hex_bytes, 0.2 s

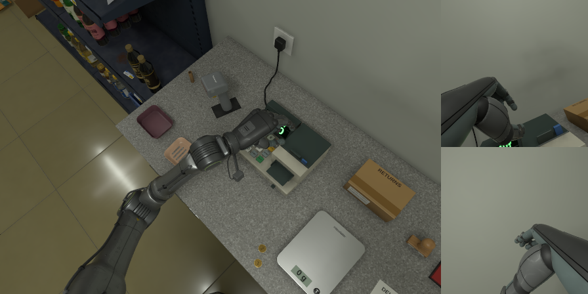R 270 241 146, -15 -14 98, 99 4 16, 114, tips 18 -13 147, 25 124 148, 5 125 149, -15 125 145, -33 123 122. L 112 776 387, 69 70 18, -54 67 -51, 20, tips 18 -29 149, 18 -80 150, 8 -52 89, -12 -48 79, -25 -47 71. Camera 960, -9 91 41, 99 10 0

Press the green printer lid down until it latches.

8008018008008008000008008008008008008008008008008008008008008008007FF7D169D800800800CF37F88137F87F57E37F4800800800800800800800800800
